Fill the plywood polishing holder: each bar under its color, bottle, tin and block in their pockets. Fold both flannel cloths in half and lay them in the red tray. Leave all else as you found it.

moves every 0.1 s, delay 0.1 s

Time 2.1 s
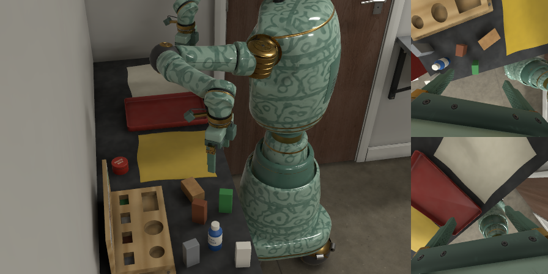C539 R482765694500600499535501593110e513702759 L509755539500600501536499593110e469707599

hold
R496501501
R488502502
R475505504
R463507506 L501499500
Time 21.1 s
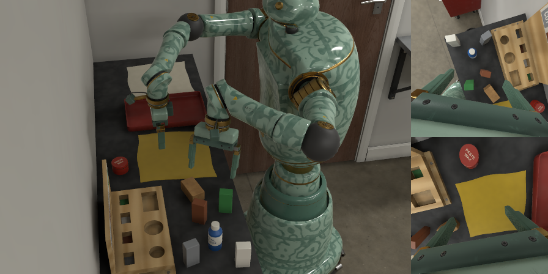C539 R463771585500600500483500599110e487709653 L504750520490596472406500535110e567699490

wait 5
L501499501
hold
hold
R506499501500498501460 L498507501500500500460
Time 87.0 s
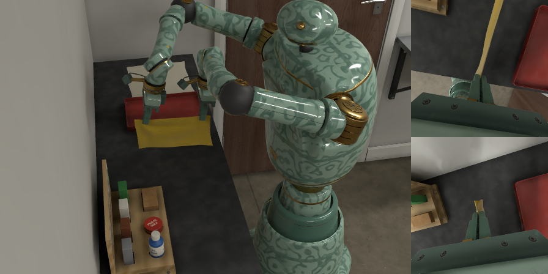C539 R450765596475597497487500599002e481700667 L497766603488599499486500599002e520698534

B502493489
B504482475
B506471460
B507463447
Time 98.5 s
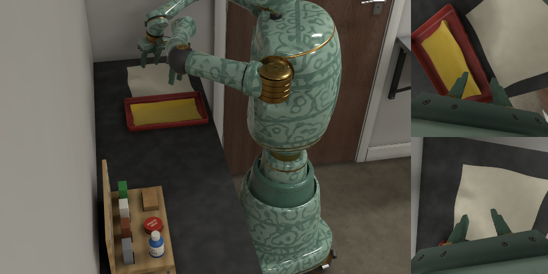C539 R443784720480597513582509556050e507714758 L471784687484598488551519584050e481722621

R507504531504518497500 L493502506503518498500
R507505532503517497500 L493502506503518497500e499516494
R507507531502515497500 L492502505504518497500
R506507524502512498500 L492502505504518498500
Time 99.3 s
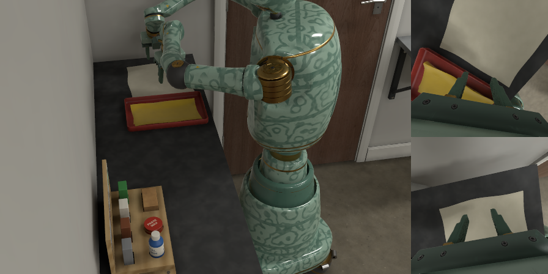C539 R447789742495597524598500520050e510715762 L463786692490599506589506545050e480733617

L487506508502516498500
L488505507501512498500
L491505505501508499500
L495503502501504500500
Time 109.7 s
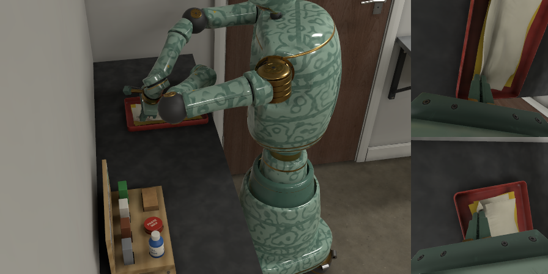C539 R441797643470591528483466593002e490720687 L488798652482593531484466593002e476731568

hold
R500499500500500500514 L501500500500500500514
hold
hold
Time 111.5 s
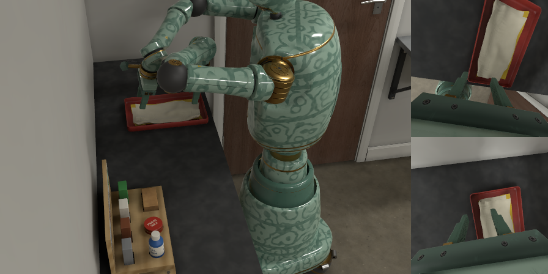C539 R442771636474596507477487596050e489707696 L489772645486598511480486597050e477703571

R501484498493498498500 L502483498492499498500
R500492498496499499500 L501491499
hold
hold
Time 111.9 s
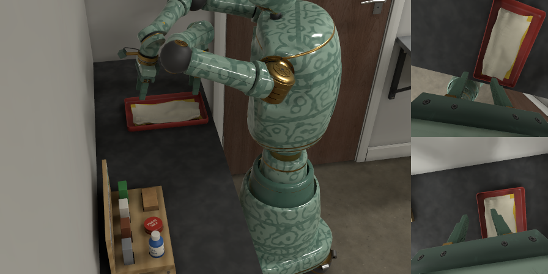C539 R443764635477597494474500596050e489705702 L489765644489599498479500598050e479693577

R501500500
R501501501500500500496 L501501501500500500496
R500506502502501500500 L500506502501500501500
R500513504504502501492 L499513505504501501491
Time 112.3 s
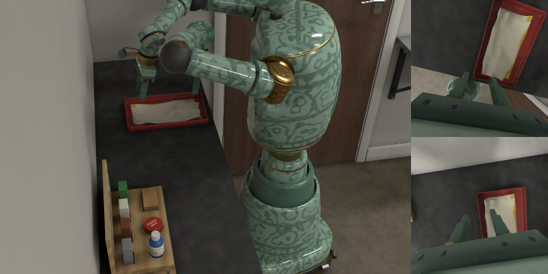C539 R443764636477597494474500596046e489705702 L489765645489599498479499598046e479693577

R499522507507503502500 L499523508508502502500
R499530509510504503493 L499531510510502502494
R499533509510504503500 L499534509510502502500
R500533508508503503500 L499534508508501502500e493539493
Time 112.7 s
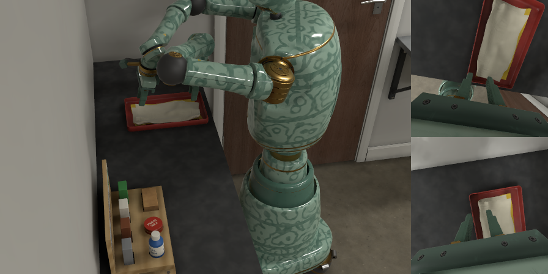C539 R442775639474596507479487597031e489708699 L488776648486599510481488597031e476702576

R500532506505502502500 L500532506506501502500e496536498
R500529503503501501500 L500530503
R501523501 L500524501
R501517500 L501517500501500500500
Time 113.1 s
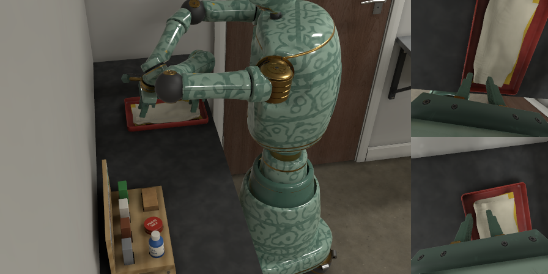C539 R442789641472595514482480596031e488715694 L488790650485597517482481597031e474717575

R501508500 L501508500
R501502500
L501500500
hold
hold
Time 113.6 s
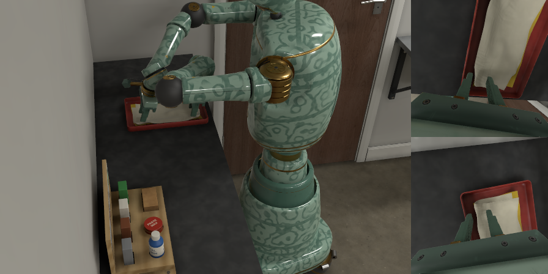C539 R442792641472595514482480596031e488718694 L488793651485597518482480596031e474721574

hold
R500502501498501500500 L500502500498500500500
R500506501495501499500 L500504500496500499500
R500510502495500499500 L500508500495500499500
R500511502495500499500 L500510500494500500500
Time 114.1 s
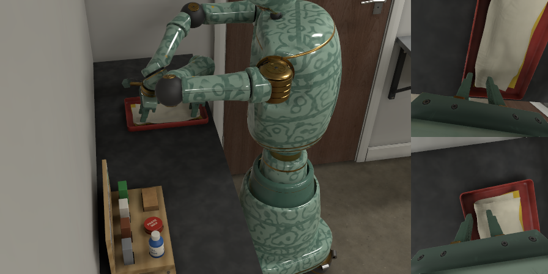C539 R441794641473596511483484597031e488719696 L488795650485598515482483597031e474721576

R501511501 L501511500496500500500
R501509500 L500510500
R500506499 L500506500
hold
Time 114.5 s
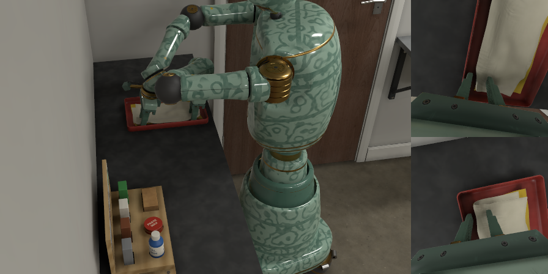C539 R441798642474596507483488598031e488723698 L488799651486599509482488598031e473722580

L501499500
hold
R501499500
R501499500500500500494 L500500501500500500494
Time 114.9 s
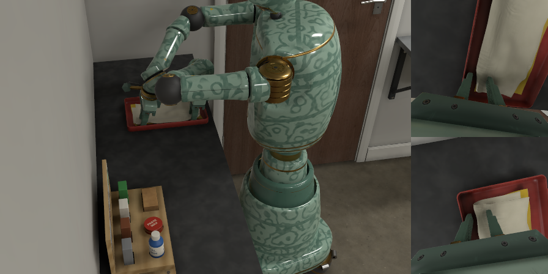C539 R441799642474596507483488598031e488723698 L488800651486599509482488598031e473723580

R500500501 L500500502
R500500502 L500500503500500500494
R500500502500500500494 L500500504
R500500502 L500500505500500500494
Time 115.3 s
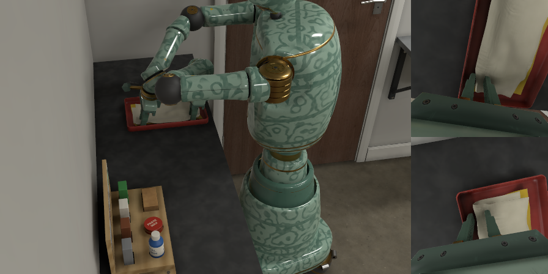C539 R441799642474596507483488598025e488723698 L488800651486599509482488598019e473723581

R500500503500500500494 L500500506
R500500503 L499500505500500500495
R500500502500500501496 L500500503
L501499501500500500497
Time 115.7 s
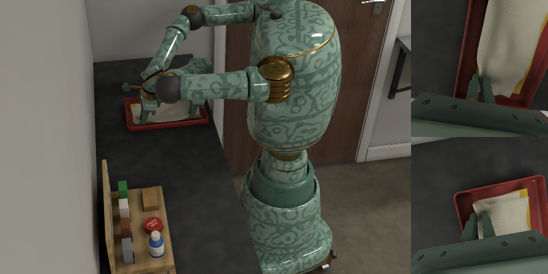C539 R441799643474596507483488598013e488723699 L487800653486599509482488598007e473723583

R501499500500500500497
hold
R500500500500500500497 L500500500
L500500500500500500497
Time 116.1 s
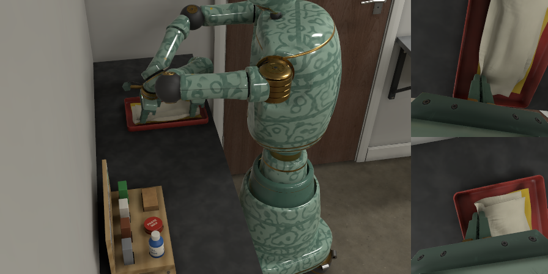C539 R441799643473596507483488598003e488723699 L487800654486599509482488598002e473723583

hold
R501500500500500500504
R501497501 L500497501500500500504
R500490503 L500491503
R499483507 L500483506
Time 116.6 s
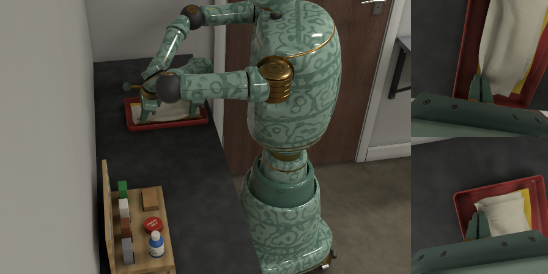C539 R441799643473596507482488598002e488723700 L487800654486599509482488598002e473723583

R499476512499500499500e500487518 L499476511499500500500
R498474515 L498474514
R498478514499500500500 L498478514499500500500
R499485509499500500500 L499484509499500500500
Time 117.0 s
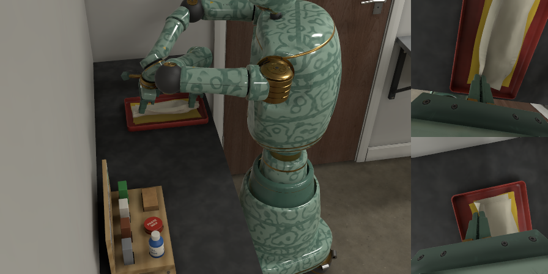C539 R440790648474596506482489598002e487717706 L487790658486599508482489598002e473716587

R500492504 L500492504
hold
hold
hold
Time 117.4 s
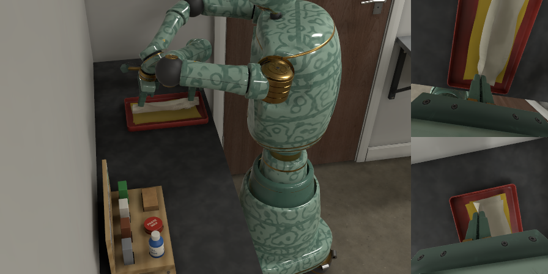C539 R440786650474596505482490598002e487714709 L486786661486599508482490598002e473712589

R500494503 L500494503
R500487507499500500500 L499487507499500500500
R499479513497500499500 L498478513497500499500
R498472517497500499500 L498472517496500499500
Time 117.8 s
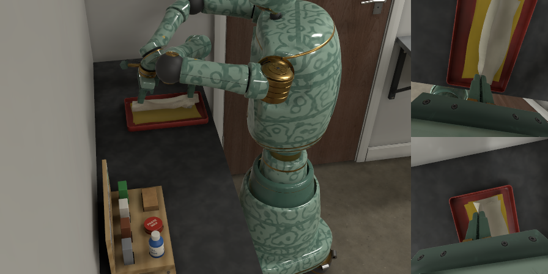C539 R440782652474596504482491598002e488713711 L486783663487599507482491598002e474710591

R497469520497500499500 L497470521497500500500
R496470523497500499500 L496470523497500500500e507485523
R496474527497500499500 L495473527497500500500e508489526
R495478531497500499500 L495478530497500500500e510490530
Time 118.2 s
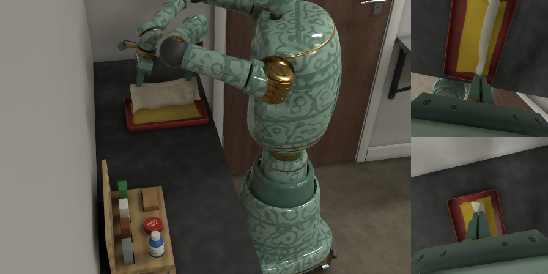C539 R438769662475597499482496598002e490706721 L484770672488599501482496598002e476702600

R495484532497500500500 L495484532497500500500e511494532
R495491533 L495490533e511500532
R494496532 L494496532e511502529
R495500530 L495501530e511506529
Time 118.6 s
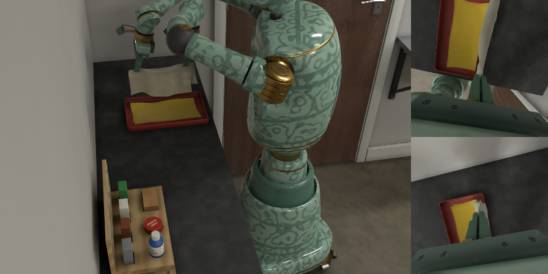C539 R435763676475597496482500598002e494703733 L481764686489599498482500598002e481700614

R497503524 L496503524e508509521
R498502517 L497502517
R499501508 L499501508
hold
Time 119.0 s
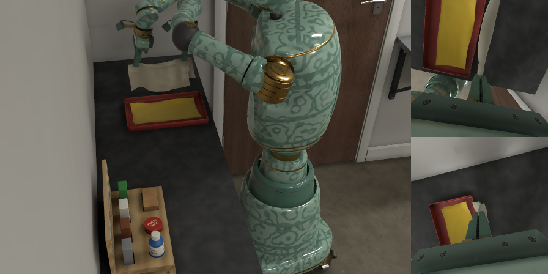C539 R434764686475597496482500598002e496704739 L480765696488599498482500598002e485702624

hold
hold
L500500500
hold
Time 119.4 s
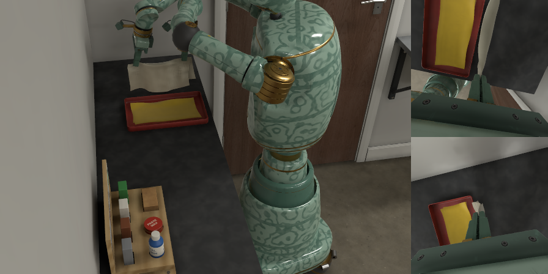C539 R433764686475597496482499598002e496704740 L480765696488599498482500598002e485702624

hold
hold
hold
hold
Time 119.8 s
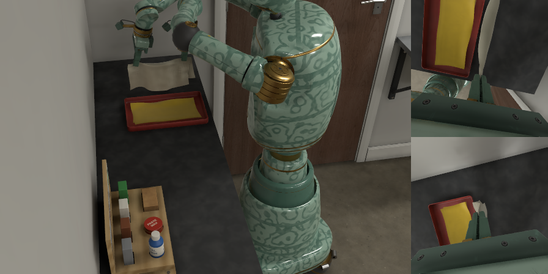C539 R433764686475597496482499598002e496704740 L480765696488599498482500598002e485703624

hold
hold
hold
hold
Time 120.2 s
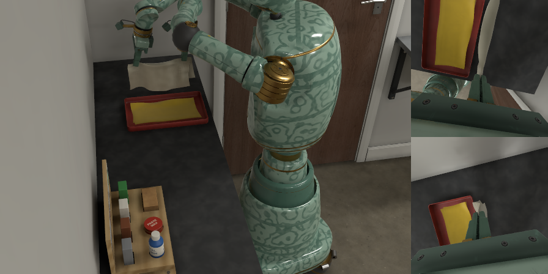C539 R433764686475597496482499598002e496704740 L480765696488599498482500598002e485703624

hold
hold
hold
hold
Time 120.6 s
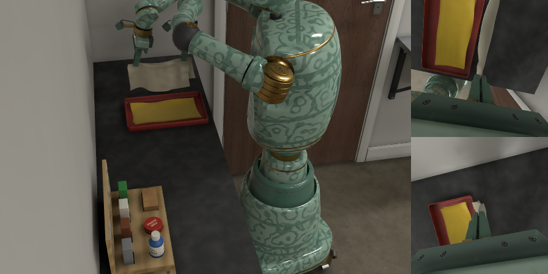C539 R433764686475597496482499598002e496704740 L480765696488599498482500598002e485703624

hold
hold
hold
hold
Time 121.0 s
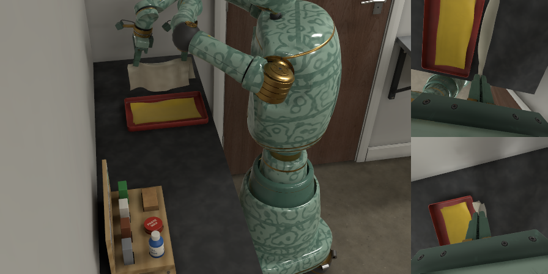C539 R433764686475597496482499598002e496704740 L480765696488599498482500598002e485703624

hold
hold
hold
hold
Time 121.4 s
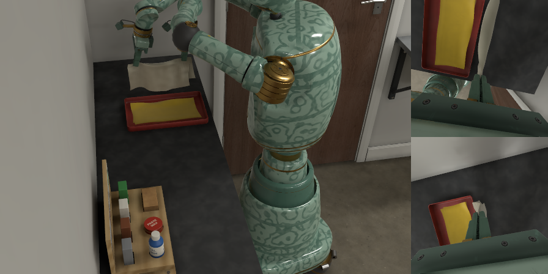C539 R433764686475597496482499598002e496704740 L480765696488599498482500598002e485703624

hold
R498507499 L499507497
R497515497 L498515493
R498519488501500500500 L499519484502500500500
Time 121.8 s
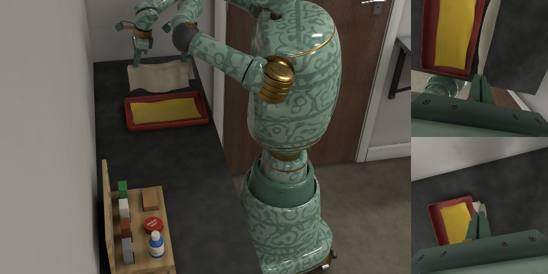C539 R433766685475597496482499598002e496704739 L479767695488599498482500598002e485703624

R501519478503500500500 L501520475504500500500
R504517470505500501500 L504518469505500501500
R506516468506500502500 L506516468505500501500
R506516470506500502500 L507516469505500500500
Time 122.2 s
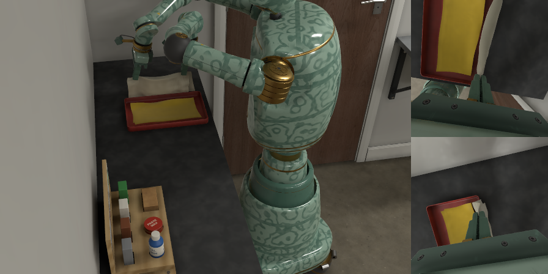C539 R433775675475597501482494598002e492708731 L480775684486599505482493598002e479706613

R506516471506500501500 L506517471506500500500
R506517471506500501500 L506518472506500501500e491515464
R506518472507500501500 L506518472506500501500
R505517474507499502500 L506518474506500501500
